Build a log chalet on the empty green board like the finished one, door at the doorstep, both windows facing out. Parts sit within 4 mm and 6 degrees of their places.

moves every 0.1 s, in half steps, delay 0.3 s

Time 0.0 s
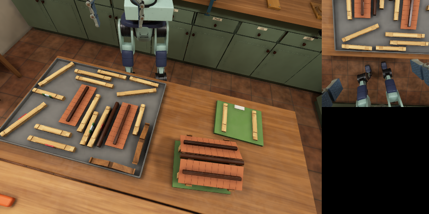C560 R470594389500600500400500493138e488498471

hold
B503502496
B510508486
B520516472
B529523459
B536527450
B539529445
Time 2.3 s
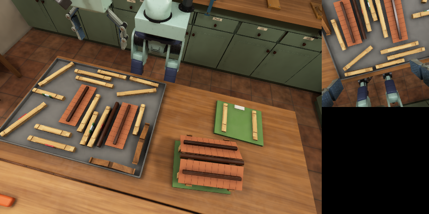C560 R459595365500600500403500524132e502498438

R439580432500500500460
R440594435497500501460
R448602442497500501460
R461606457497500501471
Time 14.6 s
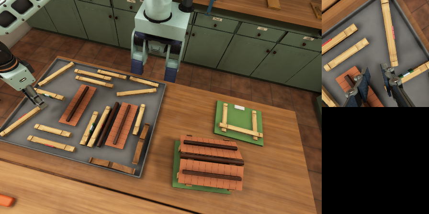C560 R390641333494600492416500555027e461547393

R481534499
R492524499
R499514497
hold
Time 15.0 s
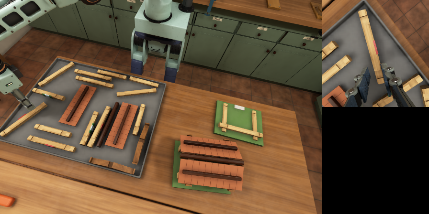C560 R378649334494600492421500561027e449563394

hold
hold
R500500500
R500508500
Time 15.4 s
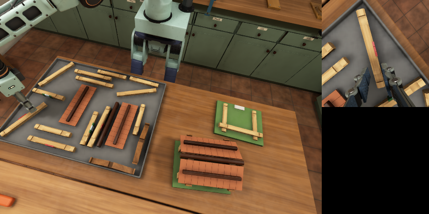C560 R377651333494599492421500561027e448566394

R498522499
R497534501
R499538502
R500530500
R501514498499500502500
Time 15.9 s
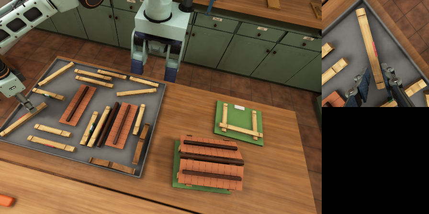C560 R377653333493599492420500561027e448567394

hold
R500498500
hold
R500500500500500500473
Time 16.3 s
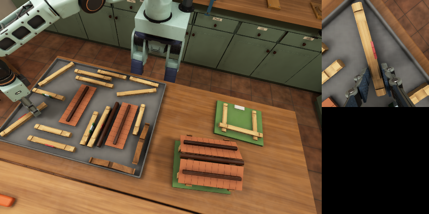C560 R377659333493599492421500561027e448569393

hold
hold
hold
hold
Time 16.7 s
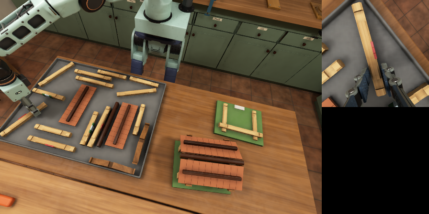C560 R377659334493599492421499561024e448569393

hold
R500490500
R500470500
R509448499500502500500
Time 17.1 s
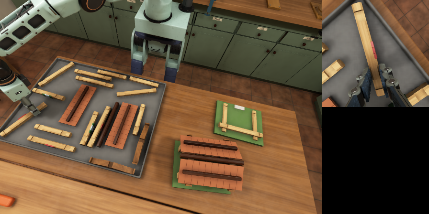C560 R377659333493599492421499561019e448569393

R526432500
R558432502500506500500
R591444504500508500500e582392490
R615460503503510499500
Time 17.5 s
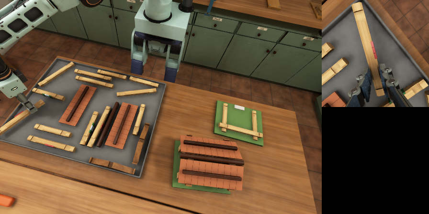C560 R378652333493599491421500561019e449565394

R626478503503514499500
R628492504503516499500
R629498506501514498500
R630498505501516498500
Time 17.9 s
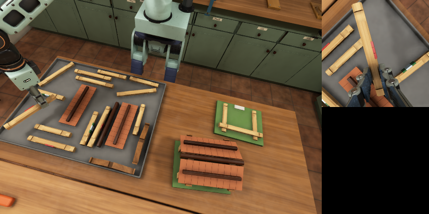C560 R398641334492599491425500566019e465543392

R628500504503518499500
R628500504503518499500
R628500504501518498500
R626500503501518498500
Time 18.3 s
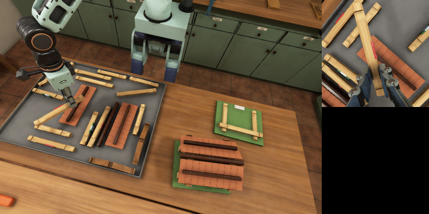C560 R426640334491599492434500575019e485528394

R628500504501520498500e583482514
R630502505501520498500
R628500504500520500500
R626500503502520501500
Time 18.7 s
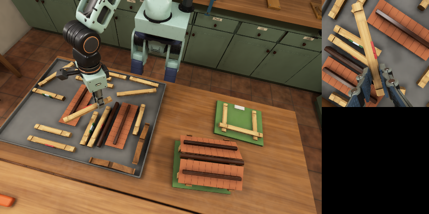C560 R454640335490599494445500584019e502521397

R628500502503522499500
R628500504501522498500
R626500503501522498500
R628500504500522500500
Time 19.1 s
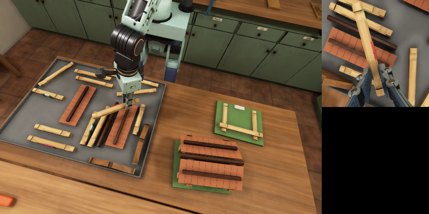C560 R481640335489599495459500591019e520518401

R630502503500522500500
R628500504500522500500e570514524
R628500504501522498500e566518522
R628500502501520498500e560522522
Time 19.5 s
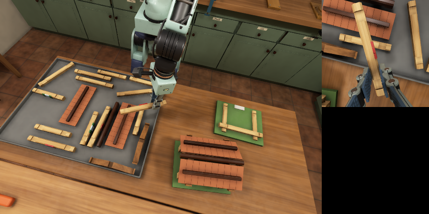C560 R509640336489599497474500597019e535519406

R628502504501520498500e556524520
R626500503498520499500
R626500503498520499500
R628500504501518498500
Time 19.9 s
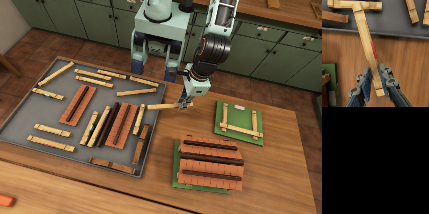C560 R537640336488599499490500599019e549523410

R628500504501518498500
R626500503501518498500
R628500504500516500500
R628502504498516499500
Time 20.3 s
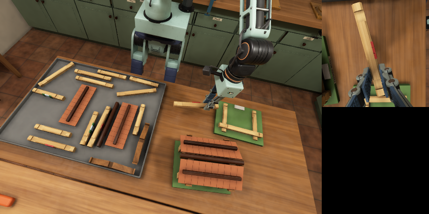C560 R565640337489599501504500600019e561530414

R626506503499514497500
R620510503499512497500
R611514502501510498500
R594522503501508498500
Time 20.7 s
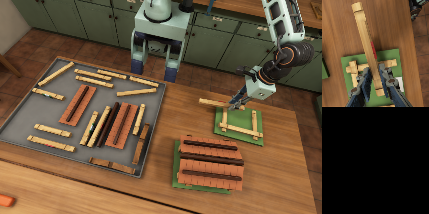C560 R592640337488599502517500599019e570540414

R573532501499508497500
R550538499
R529538499
R512532498
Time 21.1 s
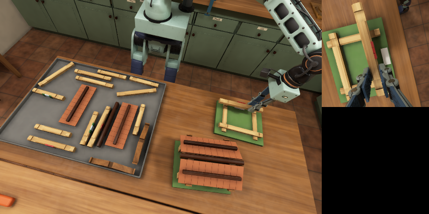C560 R615644338488599503524500597019e576556409

R503518499
R500508500
hold
hold
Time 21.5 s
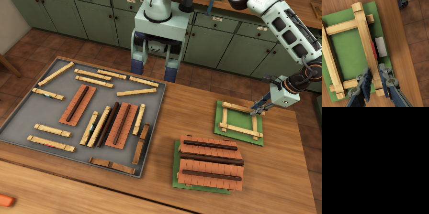C560 R620651338489599503525500597019e577566406

R498508499
R497518501499500502500
R497520501
R500514500
R500512500
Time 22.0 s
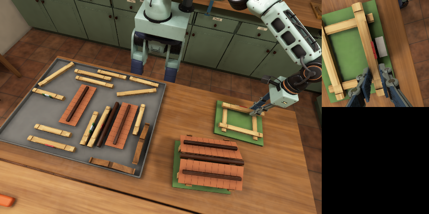C560 R620652338490599502525500597019e577566406

R500510500
R500506500
hold
hold
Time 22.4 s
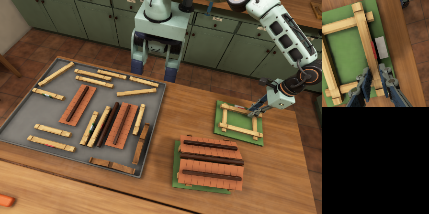C560 R620656338489599502525501597019e577568406

hold
R500500500500500500510
R500500500500500500508
hold
hold
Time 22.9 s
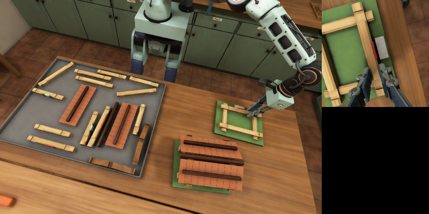C560 R620657338489599502525501597019e577569406

R500488500
R503468499
R493448497
R471434493e496452516
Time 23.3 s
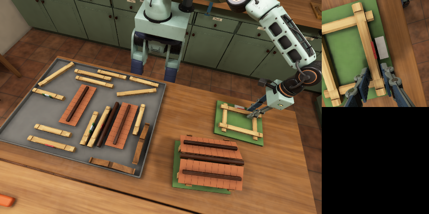C560 R620657338489599502525501597027e577569406

R437436490
R402452487498500499500
R377470485
R367484483
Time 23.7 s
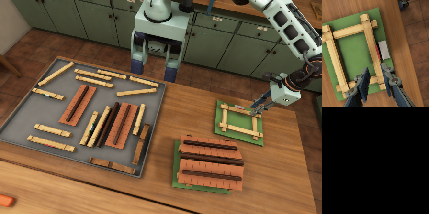C560 R616645337489599502525501597027e577562408

R369494484498500499500
R367500483
R366500485497500501500
R367500483497500501500
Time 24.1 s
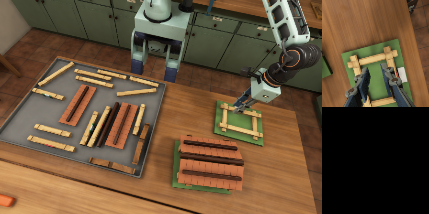C560 R590639334490600501525502597027e571544412

R369500484497500501500e460470486
R369500484498500499500e457474483
R369500484498500499500e452476479
R367498483496500500500e448480475
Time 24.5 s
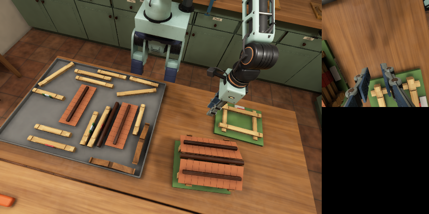C560 R560639331491600499525503597027e562533411

R367500483e446484474
R367500483496498499500e443488471
R369500484e442492468
R366500485496500499500
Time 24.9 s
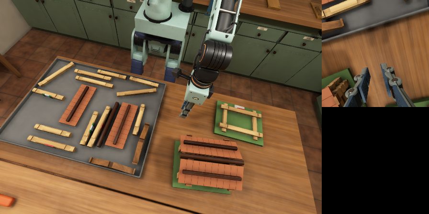C560 R532639327492600496525505597027e551528407

R369500484
R369500484496500500500
R369500482
R370500485496500499500
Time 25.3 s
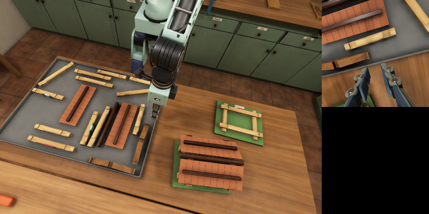C560 R503640324494600494524507597027e538526400

R367500483
R369500484496500499500
R367500483
R366500485496500500500
